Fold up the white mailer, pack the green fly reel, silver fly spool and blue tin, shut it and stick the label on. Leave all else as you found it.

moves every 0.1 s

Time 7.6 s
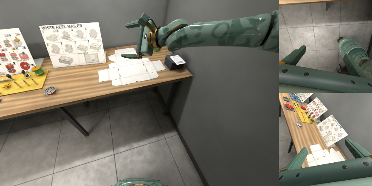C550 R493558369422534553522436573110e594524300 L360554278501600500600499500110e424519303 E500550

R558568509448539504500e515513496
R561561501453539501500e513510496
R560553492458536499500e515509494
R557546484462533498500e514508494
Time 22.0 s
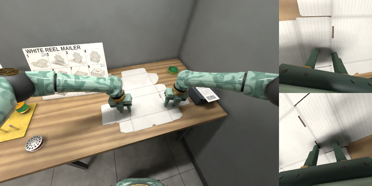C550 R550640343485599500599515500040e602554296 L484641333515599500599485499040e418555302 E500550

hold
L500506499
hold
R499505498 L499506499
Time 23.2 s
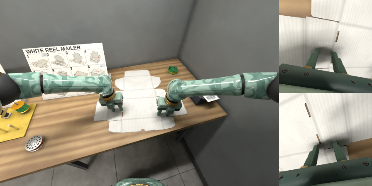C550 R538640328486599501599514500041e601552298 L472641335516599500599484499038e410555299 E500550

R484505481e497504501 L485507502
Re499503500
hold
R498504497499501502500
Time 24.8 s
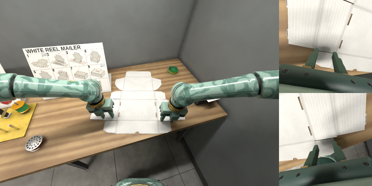C550 R541634316489599500599511499040e606547295 L461635319510599501599490499040e398549293 E500550

R518494490 L489494469
L495497488
R501500500499500499500
L500500500
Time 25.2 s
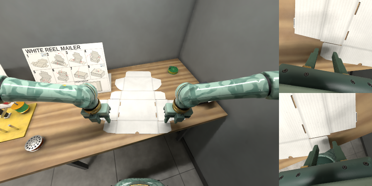C550 R544633314491600500600509499040e610545293 L459633313509600501600491499040e394547290 E500550

hold
hold
hold
R498511498 L500512500
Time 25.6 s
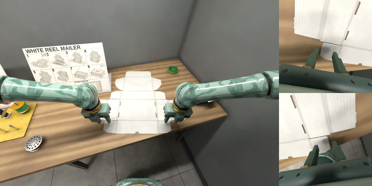C550 R544633314491600500600509499040e610545293 L459634313509600500600491499040e394547290 E500550

R497522497 L500522500
R498524498500501500500 L500523500
R499517499 L500517500500501500500
R499509499 L501509499
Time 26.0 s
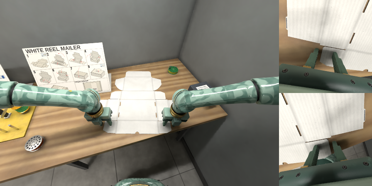C550 R544641313491600500600509498040e608551294 L459642314509600500600491499041e396552290 E500550

hold
hold
R497502499 L503503499500500500500
R494501499500500500500 L507502498
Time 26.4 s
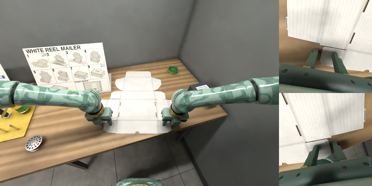C550 R543642314492600500600508498041e607551294 L459642314507600500600493498042e397552291 E500550

R491501499 L509501498
R491500500 L510501499
R494499500 L507499500
R497497500 L504497500
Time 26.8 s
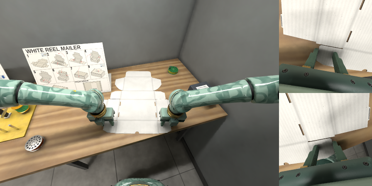C550 R541641313493600500600507498042e605551295 L462642313507600500600493498042e399552293 E500550

R497493500 L504493500
R496489499500500502500 L504489499500500498500
R495485499 L505486499
R493483500 L507483499500500498500
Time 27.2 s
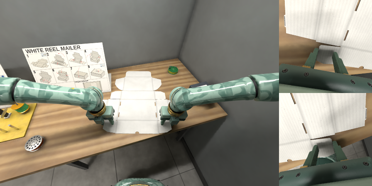C550 R541638313493600500600507498042e606549295 L462638313507600500600493498042e398550293 E500550

R491482500500499504500 L509481499500500495500
R488481500500499507500 L512481500500500493500
R485481500500500510500 L515481499500500491500
R481482500500500511500 L519482499500500489500
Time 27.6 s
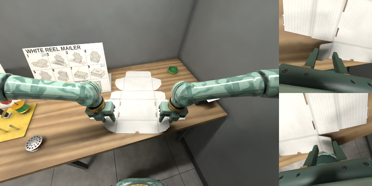C550 R537630314486599500599514499042e608546295 L466630313514599500599486498042e396547292 E500550

R478485500500500512500 L522485499499500488500
R476488500500500513500 L524488499499500487500
R474492500500500515500 L526492499500500485500
R474497500500500516500 L526496499500500484500
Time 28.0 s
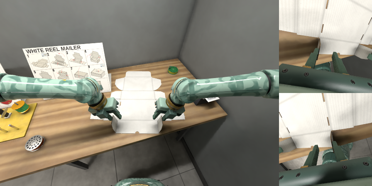C550 R528624314469595501595531499040e609546294 L475624314531595500595469498040e394547291 E500550

R474503499500500515500e500515497 L526503499499500485500
R474509499500500513500 L525508499499500487500
R477516499499500510500 L523516499499500490500
R479520500500500508500 L521521500500500493500
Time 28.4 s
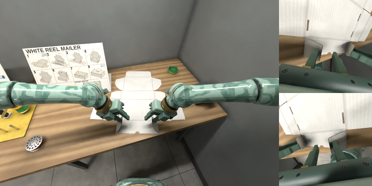C550 R517628314452588500588548498040e608553293 L486628313548588499588452499040e396554290 E500550

R484522500 L516522499
R488523499 L511523499
R493518499 L507518499
R498509500 L502509500
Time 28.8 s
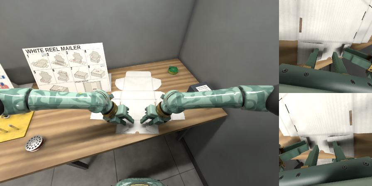C550 R513636314450587501587550499040e603560294 L491636313549587499587451498040e400561291 E500550

R506492500500500497500 L495492500500499502500e497490502
R514478500500500494500 L487478500500500505500
R522475500500500492500 L478475500500500508500
R528482499500500491500 L472481500500500510500
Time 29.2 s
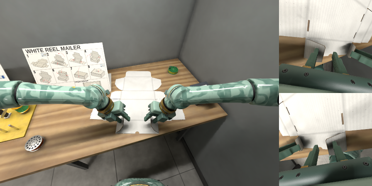C550 R519628314457590501590543499040e606554294 L484629313542591500591458499040e398554291 E500550

R532492499499500489500 L468491500500500511500
R532499499499500489500 L468499500500500511500
R521501500500500492500 L479502500500500507500
L492501499
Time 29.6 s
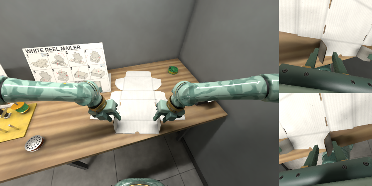C550 R529628313469595501595531498040e610549292 L474628313531595500595469499040e394549290 E500550

hold
hold
hold
hold
